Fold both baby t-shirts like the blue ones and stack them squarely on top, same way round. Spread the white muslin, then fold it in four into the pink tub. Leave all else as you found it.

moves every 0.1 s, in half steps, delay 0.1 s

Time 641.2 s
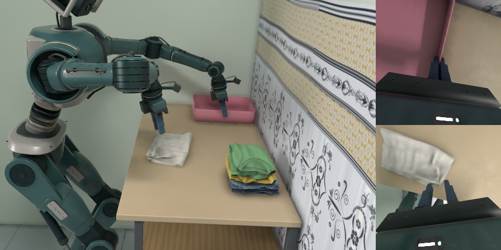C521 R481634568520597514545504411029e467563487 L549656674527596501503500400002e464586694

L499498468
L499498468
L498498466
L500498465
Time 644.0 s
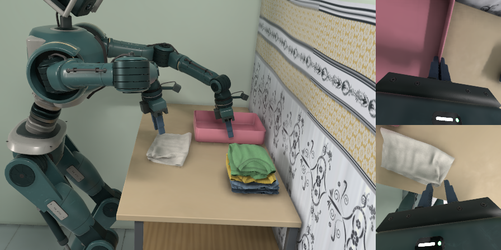C521 R481634568520597514545504411029e467564487 L550655615527596500503500400002e477587661

L499500449e505502450
L500500451
L499500468
hold
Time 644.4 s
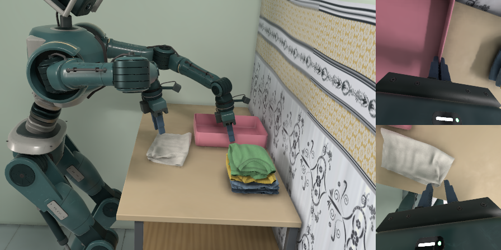C521 R481634568520597514545504411029e467563487 L550655604527596500503500400002e478587651

L501498502
hold
L500500500500500500510
L500500500500500500507
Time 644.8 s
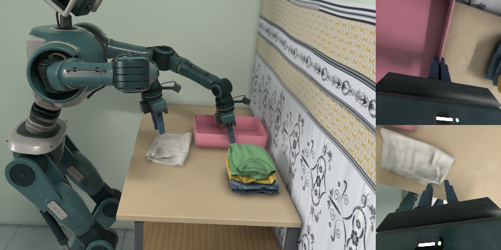C521 R481634568520597514545504411029e467563487 L550655603527596500503499400002e478588650

hold
hold
L500500500503500501510
hold
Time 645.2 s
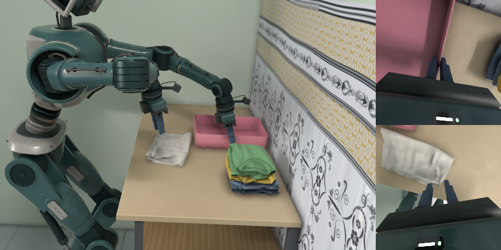C521 R481634568520597514545504411029e467563487 L550655603527596500503499400009e478588650

L500500500500500500500
L500502500
L500502500500500500510
hold
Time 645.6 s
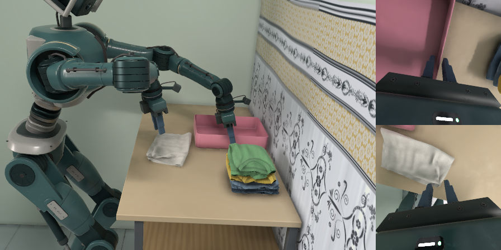C521 R481634568520597514545504411029e467563487 L550656603527596501503500400019e478588649

hold
hold
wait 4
R500502504501504497500 L500478500
R499504510501508495500 L498456501
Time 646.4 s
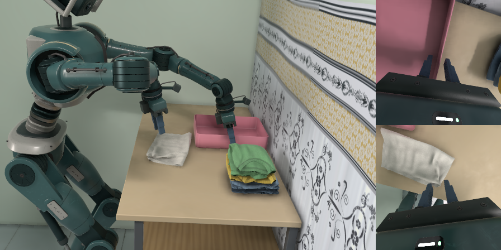C521 R481634568520597514545504411029e467563487 L550656603527596501503500400029e478588649

R498506515501510495500 L498446501
R498506520501510495500 L497452502499500503500
R499508522501510495500 L497456499
R498508524500510496503 L497462499501500502503
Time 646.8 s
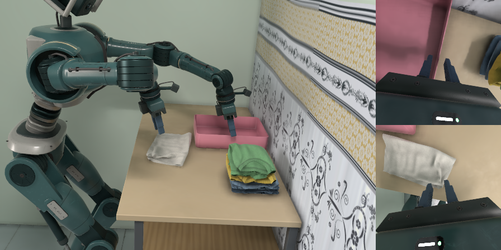C521 R481635571525596514539503408029e470564491 L549646603527596501503500400029e479583651

R500508526499510494500 L495472499
R502508529500510493500 L494482501499500503500
R500508531501510495500 L487492506499502505500
R499508533501510495500 L481496511497502507500
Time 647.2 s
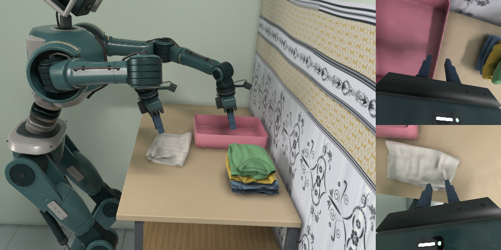C521 R481636576530595512532502405032e475564499 L548640603525597501503500400032e479580652

R500510538500512493500 L468500520498502508500e497494542
R499510545499514494500e527502570 L456500527498502508500e496490554
R498512555499514494500e527502582 L443502537499502510500e492490568
R499512559499514491503e524508586 L436502541499500510500
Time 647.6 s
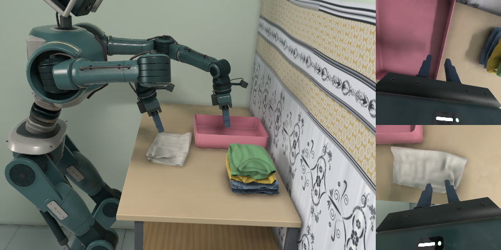C521 R481638584534593509524501403032e480565510 L542639606520598499501499400032e478579660

R497514565499516491500e520510593 L431502545497500511500
R499512571500516493500 L429500546496502509500
R500514573499514494500 L429502546496502509500
R499514571499514491500 L430502543499502510500
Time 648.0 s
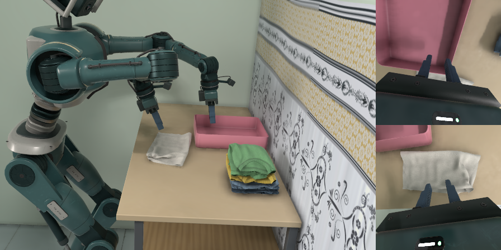C521 R481641598540591504513499401035e484567529 L528640615514599497501497400032e474578675

R499516567499516491500 L435502540499502510500
R498516562500516493500 L444502534499502510500
R499516557500514493500 L456502527497502511500
R499514548500514493503 L467504518497502511500e487498522
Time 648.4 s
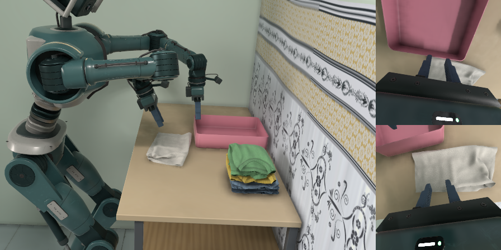C521 R481644612545589498502497400035e484571548 L515640623508600496499496400032e468578687

R501514539499510494500 L477506512
R500516535499506498500 L483512506
R500516531497504499500 L486522504501500502500
R501514528 L489530505
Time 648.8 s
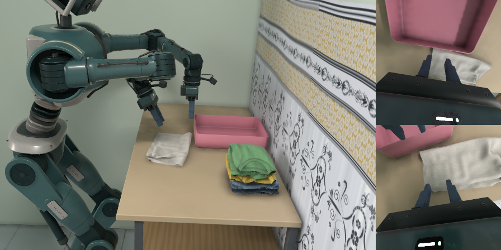C521 R481648621548587494494496400038e481575559 L509641626503600494499494400032e466578691

R500516526498502501500 L490536504
R500516523498502501500 L492538502499500503500
R501516521497504499500 L494542501
R500516516 L498542501
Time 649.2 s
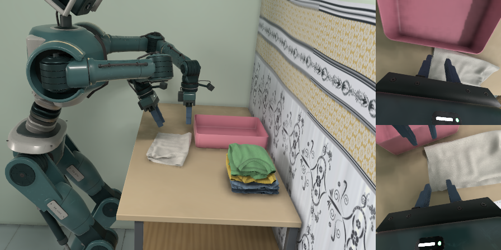C521 R481651626548587491492495400038e479577565 L507648627502600495499495400032e466582692

R501510509500502500500 L498528501
hold
hold
hold
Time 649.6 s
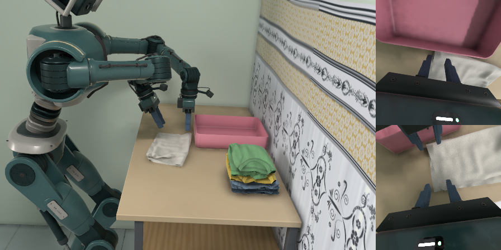C521 R481653628548587490490494401038e478579568 L507654627501600495499495400032e466585692

R503506501 L500506500
R503514501500500500503 L502514499
R503520501 L502522499
R504522502 L502524499
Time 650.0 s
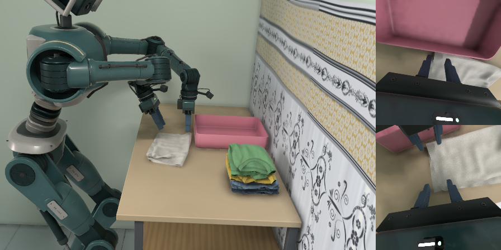C521 R481655628548587490490494401041e478580568 L507656627501600495499495400032e466586692

R505522504 L503526501
R504522502e498522504 L503526501
R504520502e500522500 L500522500e501506497
R504516500 L500518500e504498495
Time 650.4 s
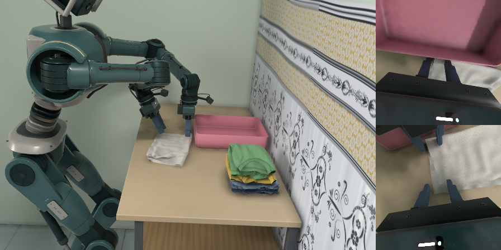C521 R482660629548587490490494401041e477583569 L507661627501600495499495400032e466588691

R503508501 Le502500496
L500504500
hold
hold
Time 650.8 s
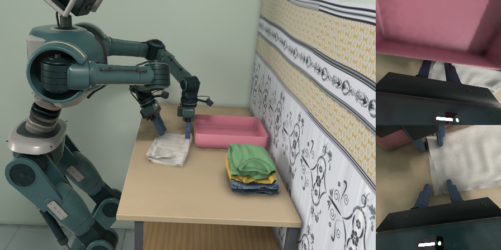C521 R483661629548587490490494401041e477585569 L507663627501600495499495400032e466589690

R500502500 L500502500
R500504500
L500502500
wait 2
R500504500 L500504500
Re501516495 L500506500
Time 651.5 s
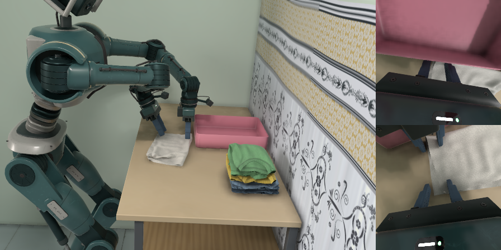C521 R483661629548587490490494401041e477585569 L507663627502600495499495400032e466589690

R500506500
hold
hold
R499506498498500501496 L501506497500500500496
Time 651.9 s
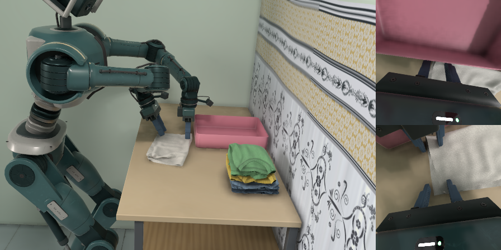C521 R483661629548587490490494401041e477587568 L507663627502600495499495400032e466589690

R500506496498500501491 L501506497498500501492
R500506493 L500506493
R500506488498500501492 L500506493497500499495
L499506491
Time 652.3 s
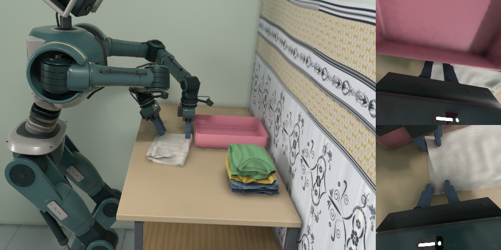C521 R482661629548587490490494401032e477587568 L507663627501600495499495400025e466589690

R501504490498500501495 L499506491498500501495
R501504490 L498506489498500501500
R500504493 L500506496
hold
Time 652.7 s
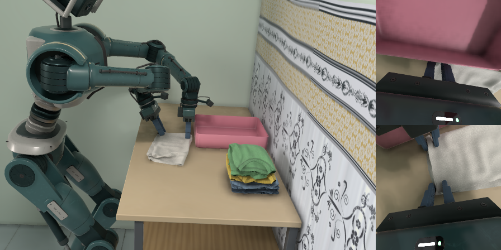C521 R482662628548587490490494401020e478587567 L507663626501600495499495400016e467589689

R501504497
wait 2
R501504497500500500494 L499506498500500500496
R501504495500500500490 L500506496500500500492
R501504495
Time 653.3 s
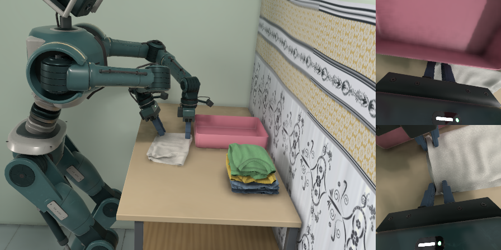C521 R482662627548587490490494401018e478587567 L507663626501600495499495400016e467589689

R501506495499500503496 L499506498500500500497
R501506495 L499506498
R500506493 L501508497
R500506493500500500500 L500508496
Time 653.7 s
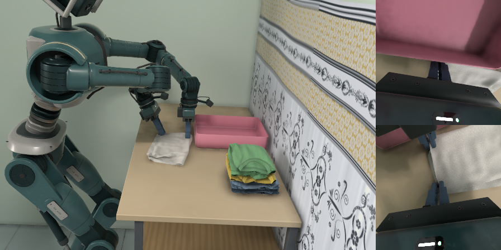C521 R482661626548587490490494401006e478587566 L507663625502600495499495400004e467589689

hold
R500506496
hold
hold
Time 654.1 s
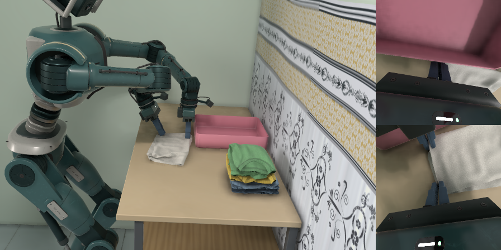C521 R482661626548587490490494401006e478587565 L507663625501600495499495400004e467589689

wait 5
L499506498
R499500498 L499502498
R499494498 L500496500
R502488499498500501495 L500490500
R500484500500500500500 L500484500
